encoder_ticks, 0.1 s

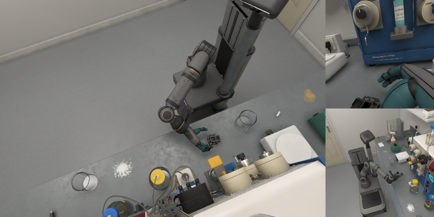R joints -82 23 -46 93 80 84 -40, 220 427 914, -80 17 -57, 21 98 0, 68, tips 13 -1 105, 18 79 106, 3 79 106. Torso joints 323. Camera 420 582 1719, -8 -41 -91, -93 36 -8
1118,2306,1520,3101,2961,3009,1591,68,13,-1,105,18,79,106,3,79,106,323

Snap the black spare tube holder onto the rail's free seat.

1113,2301,1520,3107,2959,3003,1592,67,13,-1,105,18,79,106,3,80,106,323
